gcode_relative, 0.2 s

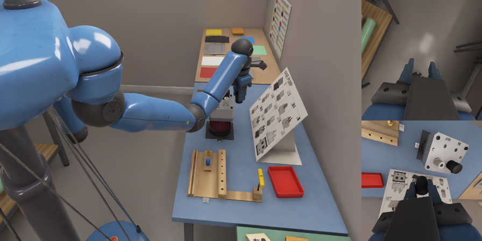R 697 -111 1084, 19 10 -98, 32 94 16, 32. L 244 522 1004, 20 39 -90, 88 -47 0, 41. Base. Camera -72 -723 1650, 48 65 -59, 79 -61 -3

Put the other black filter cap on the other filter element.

T1 G91 G1 X7.0 Y38.4 Z-2.6 A-3.2 B6.0 C12.2 S0.0
